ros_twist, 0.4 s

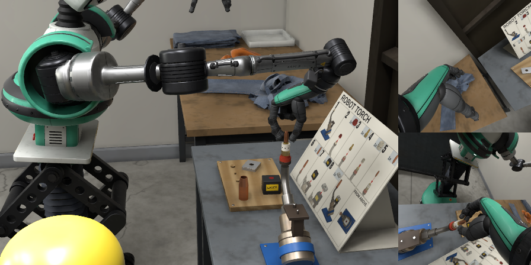R 538 -271 283, -1 0 -100, -77 64 1, 15, tips 15 32 124, 24 62 125, 6 62 125, -10 40 66, -21 39 60. L 433 400 463, 0 0 -100, -100 0 0, 96, tips 15 12 123, 21 -106 124, 4 -106 125, -13 -107 122, -28 -104 102. Base. Camera 243 -1446 777, 7 92 -38, 100 -9 -2

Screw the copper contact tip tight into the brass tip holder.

right_twist: {linear: {x: 0.000, y: -0.002, z: 0.002}, angular: {x: -0.01, y: 0.00, z: 0.25}}
right_gripper: {position: 0.015}
right_thumb: {thumb_x: 0.000, thumb_y: 0.000, thumb_z: 0.000}
right_index: {index_x: 0.000, index_y: 0.000, index_z: 0.000}
right_middle: {middle_x: 0.000, middle_y: 0.000, middle_z: 0.000}
right_ring: {ring_x: 0.000, ring_y: 0.000, ring_z: 0.000}
right_little: {little_x: 0.000, little_y: 0.000, little_z: 0.000}
left_twist: {linear: {x: 0.000, y: 0.000, z: 0.000}, angular: {x: 0.00, y: 0.00, z: 0.00}}
left_gripper: {position: 0.096}
left_thumb: {thumb_x: 0.000, thumb_y: 0.000, thumb_z: 0.000}
left_index: {index_x: 0.000, index_y: 0.000, index_z: 0.000}
left_middle: {middle_x: 0.000, middle_y: 0.000, middle_z: 0.000}
left_ring: {ring_x: 0.000, ring_y: 0.000, ring_z: 0.000}
left_little: {little_x: 0.000, little_y: 0.000, little_z: 0.000}
cmd_vel: {linear: {x: 0.000, y: 0.000}, angular: {z: 0.000}}
